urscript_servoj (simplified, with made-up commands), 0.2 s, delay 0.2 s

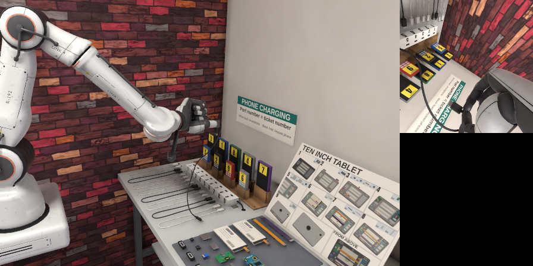R joints 15 9 126 -42 -65 -33, 727 -9 331, 99 -12 -11, 12 99 -4, 0, tips 23 57 156, 27 74 157, 10 64 89, -14 61 79, -31 60 72. Torso joints 568. Base. Camera 134 -944 662, 46 83 -32, 88 -48 3
servoj([0.2678, 0.1616, 2.1911, -0.7382, -1.1281, -0.5703])
rq_move(255)
set_thumb([0.023, 0.057, 0.156])
set_index([0.027, 0.074, 0.157])
set_middle([0.010, 0.064, 0.089])
set_ring([-0.014, 0.061, 0.079])
set_little([-0.031, 0.060, 0.072])
set_torso([0.568])
set_base([0.000, 0.000, 0.0000])

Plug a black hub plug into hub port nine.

servoj([0.2603, 0.4087, 2.0933, -0.7527, -1.1365, -0.5591])
rq_move(254)
set_thumb([0.026, 0.070, 0.149])
set_index([0.029, 0.063, 0.150])
set_ring([-0.015, 0.062, 0.079])
set_base([0.000, 0.000, 0.0001])
